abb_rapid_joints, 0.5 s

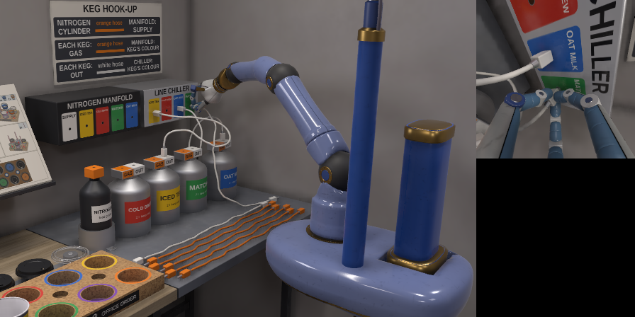R joints 19 45 -14 55 49 32 -7, 796 -286 341, 83 -12 -54, 32 -70 64, 7, tips 0 -14 145, 5 2 142, -13 7 145. Torso joints 581. Base. Camera -568 1346 702, 56 -79 -26, -81 -58 2
MoveAbsJ [19.2,45.1,-14.2,55.2,48.6,31.7,-6.7], vmax, fine, tool0;
g_MoveTo 7.1;
Set_thumb [0.0,-14.0,145.3];
Set_index [5.0,2.2,142.0];
Set_middle [-13.3,7.4,145.3];
Set_torso [580.8];
Set_base [0.0,0.0,0.0];

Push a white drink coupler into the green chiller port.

MoveAbsJ [19.8,48.1,-13.4,50.8,49.2,31.8,-6.7], vmax, fine, tool0;
g_MoveTo 7.5;
Set_thumb [-2.0,9.9,130.3];
Set_index [-4.6,-3.9,135.4];
Set_middle [12.6,-15.8,122.3];
Set_base [0.1,0.0,0.0];
